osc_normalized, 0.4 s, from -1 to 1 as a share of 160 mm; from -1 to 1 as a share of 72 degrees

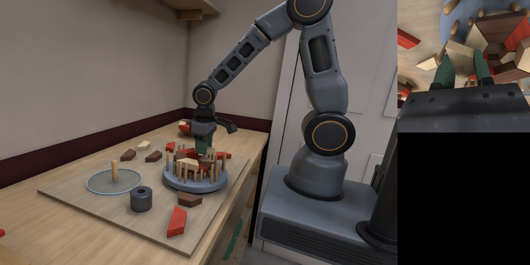R 405 -5 108, 0 -14 -99, 0 99 -14, 34. Base. Camera 149 664 373, 37 -88 -29, -91 -40 7

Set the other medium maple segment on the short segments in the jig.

[0.007, 0.004, -0.081, 0.000, 0.000, 0.000, -0.04, 0.000, 0.000, 0.000]
